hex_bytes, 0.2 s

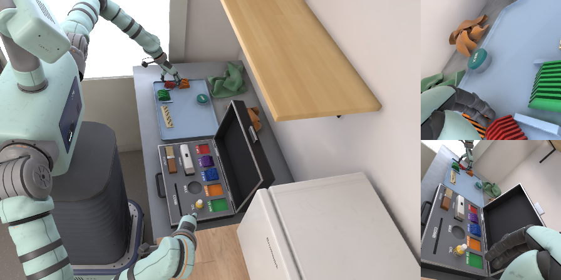R 30 819 303, 3 99 10, 32 -11 94, 50, tips 13 8 105, 18 70 106, 3 71 105. L -71 1036 1119, 0 100 0, -95 0 30, 58, tips 13 -4 105, 18 -75 105, 3 -75 106. Base. Camera 1061, 9 79 60, 99 -12 0

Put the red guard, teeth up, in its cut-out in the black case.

8028047FF80080080062F8008008008008008008008008008037FB80F800800800466800800800800800800800800800800800800
